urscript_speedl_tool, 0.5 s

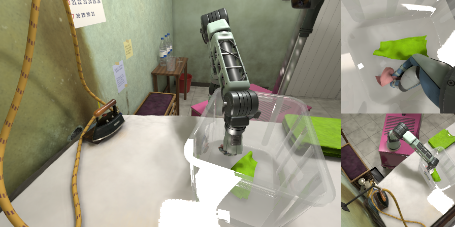R 211 487 461, -4 82 57, 4 57 -82, 4, tips 12 24 104, 17 40 105, 3 41 106, -11 41 103, -24 42 93. Camera 1327, -2 57 82, 100 3 0

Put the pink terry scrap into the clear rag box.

speedl(in_tool([0.000, 0.000, 0.000, 0.00, 0.00, 0.00]), a=5)
rq_move(96)
set_thumb([-0.002, -0.044, 0.003])
set_index([-0.001, 0.053, 0.002])
set_middle([0.000, 0.049, -0.002])
set_ring([0.002, 0.042, -0.004])
set_little([0.005, 0.046, -0.003])
